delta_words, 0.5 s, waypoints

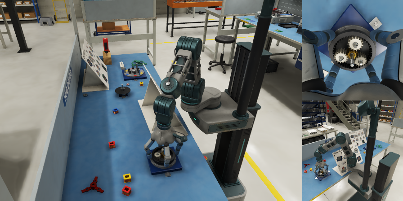R 52 746 744, 0 100 0, -98 0 -18, 104, tips 0 -62 157, 62 0 158, 0 61 158, -62 0 158. Base. Camera 1656, 0 53 85, 100 0 0

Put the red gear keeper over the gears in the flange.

R right 0 tipaway 0 open 11t500494500i505500500m500507500r495500500 B500500500
